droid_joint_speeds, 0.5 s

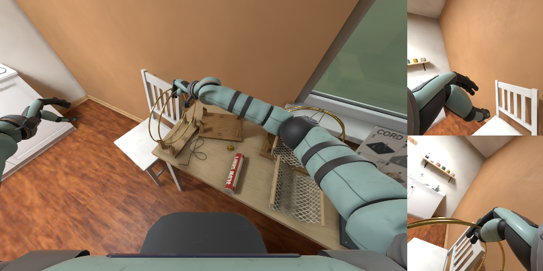R joints 69 20 -58 73 52 -31 48, 594 129 1077, 22 53 -82, 71 48 51, 0, tips 12 51 98, 18 35 103, 4 32 100. L joints -7 49 29 125 62 -64 72, 440 442 1130, 62 -35 -70, -74 -56 -37, 44, tips 12 -11 105, 18 -68 105, 3 -67 106. Torso joints 334. Base. Head 0 50. Camera 92 2 1456, 61 0 -80, 0 -100 0

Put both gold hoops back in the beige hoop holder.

[0.00, -0.01, 0.00, -0.02, 0.00, 0.01, -0.01, 1.00, 0.000, 0.000, 0.000, 0.000, 0.000, 0.000, 0.000, 0.000, 0.000, 0.00, 0.00, 0.00, 0.00, 0.00, 0.00, 0.00, 0.45, 0.000, 0.000, 0.000, 0.000, 0.000, 0.000, 0.000, 0.000, 0.000, 0.000, 0.000, 0.000, 0.000, 0.00, 0.00]
